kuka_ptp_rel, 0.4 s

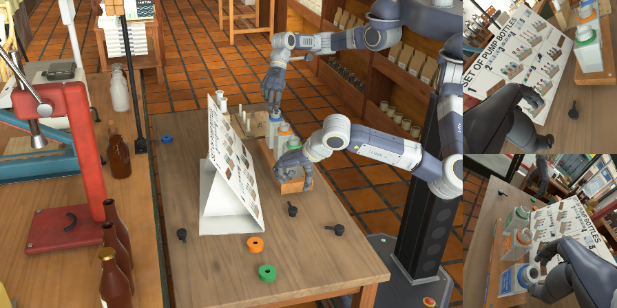R joints 66 70 -79 103 90 -67 -28, 467 -189 184, 5 4 -100, 51 86 6, 39, tips 15 20 125, 24 74 125, 6 74 125, -10 42 58, -22 41 53. L joints 55 60 -68 86 75 -75 -30, 536 217 144, 0 -1 -100, -64 77 0, 57, tips 15 -11 124, 24 -83 126, 7 -83 126, -10 -40 66, -21 -39 60. Torso joints 599. Base. Camera 908 1175 861, -17 -84 -52, -98 21 -2

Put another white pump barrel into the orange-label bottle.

R: PTP_REL {A1 0.47, A2 2.82, A3 3.44, A4 -4.92, A5 0.78, A6 -1.92, A7 3.00}
R: GRIP(48.6)
R: SET_thumb({thumb_x 0.0, thumb_y 2.5, thumb_z 0.1})
R: SET_middle({middle_x 0.1, middle_y -3.6, middle_z 0.2})
R: SET_ring({ring_x 0.1, ring_y 2.2, ring_z 3.8})
R: SET_little({little_x -0.7, little_y 0.1, little_z 2.0})
L: PTP_REL {A1 0.02, A2 -0.18, A3 -0.13, A4 -0.03, A5 -0.14, A6 0.15, A7 -0.08}
L: GRIP(57.8)
SET_torso({t1 1.6})
